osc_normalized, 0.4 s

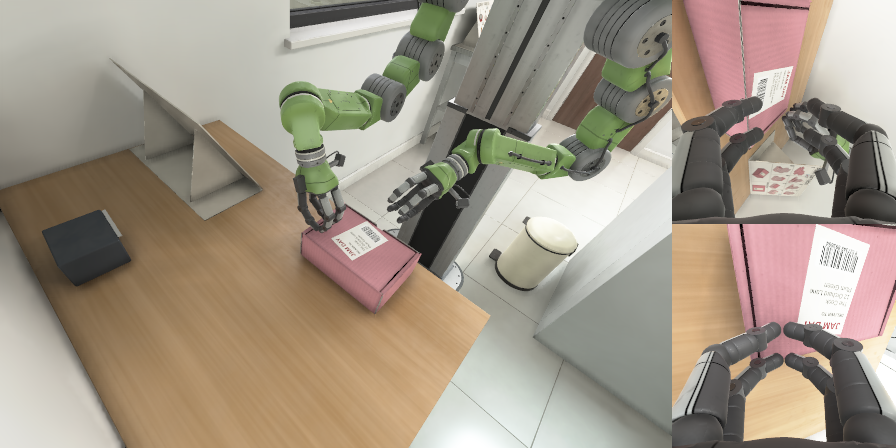R 576 -87 110, 0 34 -94, -2 94 34, 1, tips 18 -10 144, 18 8 144, -18 8 144, -18 -9 144. L 443 17 146, 85 -26 -45, 49 13 86, 44, tips 18 30 147, 18 -30 146, -18 -30 147, -18 30 146. Base. Camera 963 218 619, -57 -40 -72, -66 74 11

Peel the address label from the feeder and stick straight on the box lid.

[0.000, -0.005, -0.088, 0.009, -0.001, -0.002, 0.78, 0.000, 0.000, 0.000, 0.000, 0.000, 0.000, 0.000, 0.000, 0.000, 0.000, 0.000, 0.000, 0.082, 0.053, 0.012, -0.333, 0.491, 0.573, 0.28, 0.000, 0.000, 0.000, 0.000, 0.000, 0.000, 0.000, 0.000, 0.000, 0.000, 0.000, 0.000, 0.000, 0.000, 0.000]
